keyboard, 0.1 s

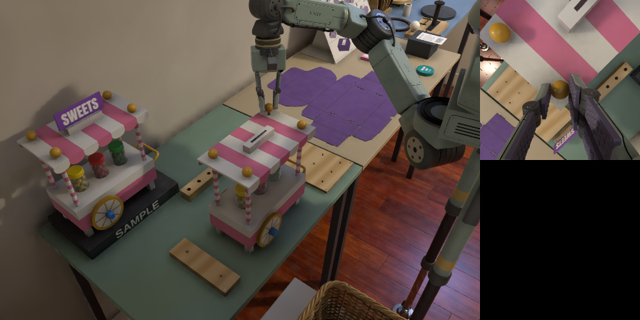R 57 620 936, 1 98 -21, -100 0 -7, 23. Base. Camera 936, -2 66 75, 100 3 0

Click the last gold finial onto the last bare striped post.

> f3 x23
